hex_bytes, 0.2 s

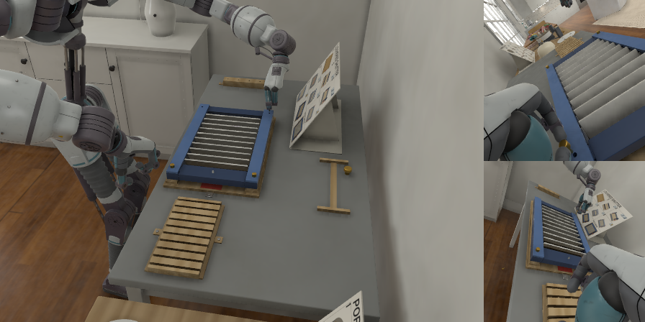R -271 744 934, 0 100 0, 61 0 79, 29, tips 24 24 134, 24 93 136, 9 55 93. L 118 854 1520, -1 100 -8, 17 8 98, 2, tips 24 -41 133, 27 -71 135, 9 -56 78. Base. Camera 1736, 0 59 81, 100 0 0

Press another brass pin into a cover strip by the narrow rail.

800800800800800800C0780080080080080080080080080080180180C800800800FFF800800800800800800800800800800800800
